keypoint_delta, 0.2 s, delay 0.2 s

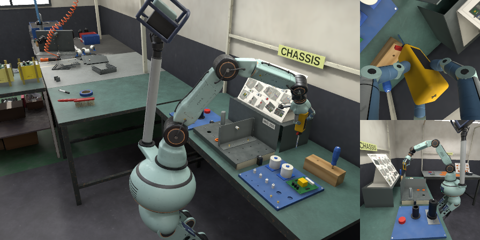R 626 676 1356, 35 86 37, 59 -51 63, 40, tips 0 -26 144, 24 13 146, -26 14 145. Base. Camera 961, 0 45 89, 100 0 0

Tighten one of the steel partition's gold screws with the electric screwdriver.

R417498531493493519464509510t500535478i451476456m549477459 B500500500
